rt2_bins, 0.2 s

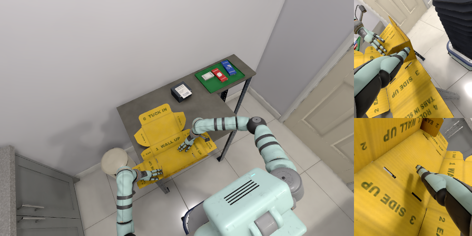R 508 -96 810, -1 -21 -98, 10 97 -21, 25, tips 47 87 62, 23 121 82, 5 129 86. L 437 238 847, 0 15 -99, -1 99 15, 24, tips 47 -87 62, 22 -120 82, 3 -127 87. Base. Camera 132 133 1852, 49 -20 -85, -48 -88 -7

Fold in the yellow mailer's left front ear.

0 128 128 128 128 128 128 222 128 128 128 128 128 128 128 129 128 113 110 127 128 128 128 177 128 128 128 128 128 128 128 128 128 128 128 128
